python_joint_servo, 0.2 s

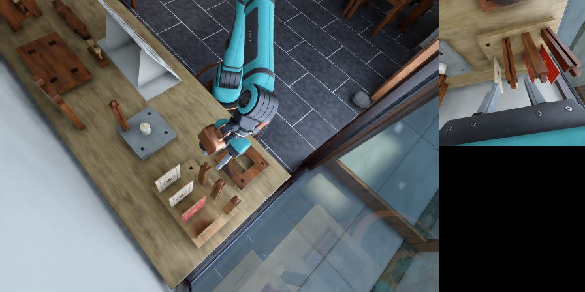R joints -67 -2 100 -29 59 56, 406 580 224, 55 22 -81, -37 93 0, 51. Camera 561 812 919, -25 -35 -90, -93 34 12
arm.servo_j([-1.173, -0.036, 1.743, -0.514, 1.023, 0.969])
arm.gripper.move(0.051)

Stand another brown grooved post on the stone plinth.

arm.servo_j([-1.169, -0.033, 1.746, -0.513, 1.013, 0.968])
